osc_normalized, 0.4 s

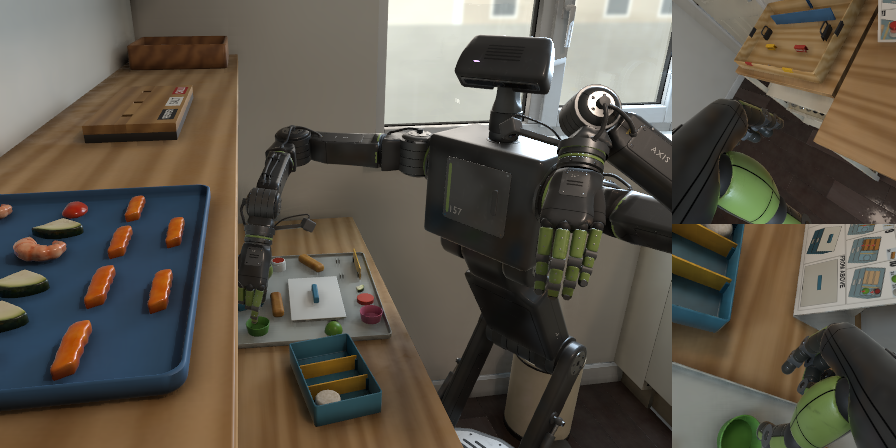R 511 -228 96, -2 -14 -99, 72 68 -11, 34, tips 15 13 124, 15 80 125, 6 44 74, -10 40 66, -21 39 59. L 376 334 375, -1 1 -100, -90 -43 0, 96, tips 15 12 123, 21 -106 124, 4 -106 125, -13 -107 122, -28 -104 102. Base. Camera 1046 678 740, -59 -71 -40, -77 64 0

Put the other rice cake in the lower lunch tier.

[-0.014, -0.336, -0.008, 0.074, 0.030, -0.443, 0.28, 0.000, 0.000, 0.000, 0.000, 0.000, 0.000, 0.000, 0.000, 0.000, 0.000, 0.000, 0.000, 0.000, 0.000, 0.000, 0.000, -0.002, 0.000, 0.000, 0.000, 0.000, -1.00, 0.000, 0.000, 0.000, 0.000, 0.000, 0.000, 0.000, 0.000, 0.000, 0.000, 0.000, 0.000, 0.000, 0.000, 0.000, 0.000, 0.000, 0.000]
